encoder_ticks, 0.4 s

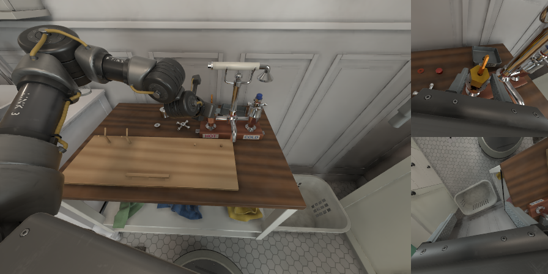R joints -27 147 43 96 -83 48 134, 472 -361 271, 0 0 -100, 0 100 0, 110. L joints 111 32 -106 122 -58 -43 -21, 619 138 131, 82 -22 -53, -26 -97 1, 51. Torso joints 578. Base. Head 16 44. Camera 129 22 458, 69 20 -70, 27 -96 0
1743,3715,2541,3146,1099,2592,3575,110,3314,2409,843,3438,1384,1564,1814,51,578,0,0,2048,2230,2551

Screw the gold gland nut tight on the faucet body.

1743,3713,2543,3150,1101,2590,3579,110,3386,2255,754,3416,1209,1569,2167,22,580,0,0,2049,2229,2551
